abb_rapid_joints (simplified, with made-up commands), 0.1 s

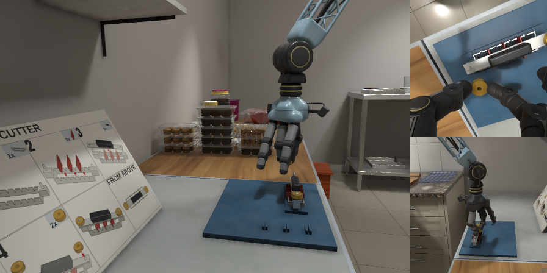R joints 41 42 25 110 -31 34 -38, 641 -232 111, 1 -1 -100, 74 67 0, 21, tips 0 -22 175, 30 95 176, 0 22 178, -30 104 172. Torso joints 478. Camera 1005 537 334, -16 -97 -19, -99 17 -2
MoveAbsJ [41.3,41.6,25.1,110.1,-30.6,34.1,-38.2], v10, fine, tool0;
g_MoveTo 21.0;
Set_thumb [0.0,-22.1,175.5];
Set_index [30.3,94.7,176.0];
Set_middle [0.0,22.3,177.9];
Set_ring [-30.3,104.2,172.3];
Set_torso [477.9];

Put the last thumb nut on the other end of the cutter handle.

MoveAbsJ [41.6,40.6,23.9,111.8,-28.9,33.4,-35.1], v150, fine, tool0;
g_MoveTo 6.1;
Set_thumb [0.0,-15.9,173.2];
Set_index [30.3,95.4,175.9];
Set_middle [0.0,11.3,174.5];
Set_ring [-30.3,101.8,174.0];
